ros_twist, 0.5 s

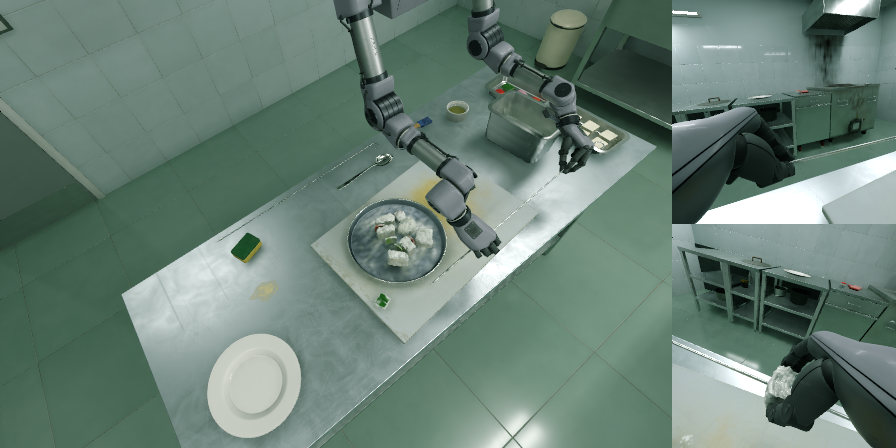R 593 -219 149, -1 39 -92, 100 2 0, 41, tips 15 18 124, 23 74 126, 5 74 125, -13 68 122, -33 69 109. L 588 161 159, 28 -59 -76, -94 0 -34, 0, tips 15 -40 125, 21 -51 126, 5 -48 124, -12 -43 56, -28 -41 51. Base. Camera 811 -794 1061, -49 25 -83, 59 80 -11

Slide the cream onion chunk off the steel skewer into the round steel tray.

right_twist: {linear: {x: 0.003, y: -0.222, z: -0.011}, angular: {x: 0.00, y: 0.00, z: 0.00}}
right_gripper: {position: 0.027}
right_thumb: {thumb_x: 0.000, thumb_y: 0.000, thumb_z: 0.000}
right_index: {index_x: 0.000, index_y: 0.000, index_z: 0.000}
right_middle: {middle_x: 0.000, middle_y: 0.000, middle_z: 0.000}
right_ring: {ring_x: 0.000, ring_y: 0.000, ring_z: 0.000}
right_little: {little_x: 0.000, little_y: 0.000, little_z: 0.000}
left_twist: {linear: {x: -0.002, y: 0.170, z: 0.008}, angular: {x: 0.00, y: 0.00, z: 0.00}}
left_gripper: {position: 0.000}
left_thumb: {thumb_x: 0.000, thumb_y: 0.000, thumb_z: 0.000}
left_index: {index_x: 0.000, index_y: 0.003, index_z: -0.002}
left_middle: {middle_x: 0.000, middle_y: 0.000, middle_z: 0.000}
left_ring: {ring_x: 0.000, ring_y: 0.000, ring_z: 0.000}
left_little: {little_x: 0.000, little_y: 0.000, little_z: 0.000}
cmd_vel: {linear: {x: 0.000, y: 0.000}, angular: {z: 0.000}}
